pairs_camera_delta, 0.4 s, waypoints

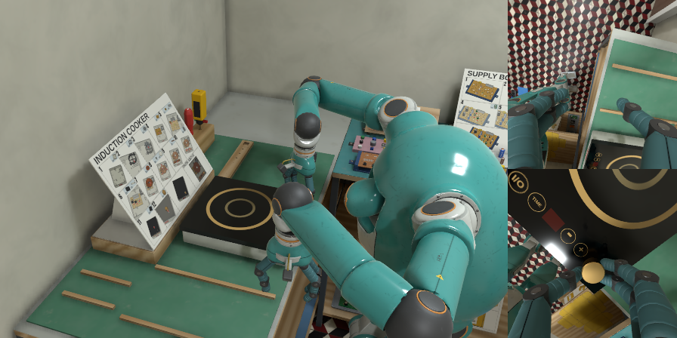R 131 72 1459, -6 80 59, -56 -52 64, 20, tips 0 -19 144, 12 19 146, -12 16 145. L 70 250 1027, 0 82 58, -99 -10 14, 70, tips 0 44 146, 12 -43 147, -12 -43 147. Base. Camera 976, 1 -83 -55

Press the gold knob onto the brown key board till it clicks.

R: position x=+0 y=+3 z=+2 rotation rx=+0.0 ry=+0.0 rz=+0.1 grip=-15 thumb thumb_x=+0 thumb_y=+29 thumb_z=-14 index index_x=+0 index_y=-26 index_z=-12 middle middle_x=+0 middle_y=-24 middle_z=-11 | L: rotation rx=+0.1 ry=+0.1 rz=+0.1 grip=-1 thumb thumb_x=+0 thumb_y=+0 thumb_z=+0 index index_x=+0 index_y=-1 index_z=+0 middle middle_x=+0 middle_y=+1 middle_z=+0
